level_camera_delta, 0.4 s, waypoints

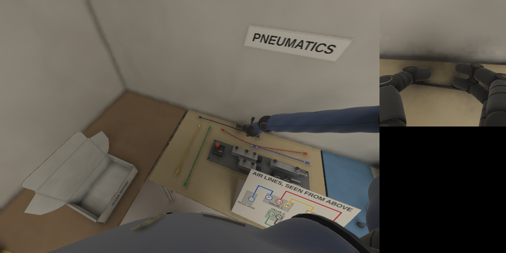R 433 906 659, 25 76 60, 92 1 -39, 42, tips 0 -33 158, 15 32 160, -15 31 160. Base. Camera 923, 0 80 60, 100 0 0

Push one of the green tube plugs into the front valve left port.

R492495473500500500501i500500500m500501500 B500500500
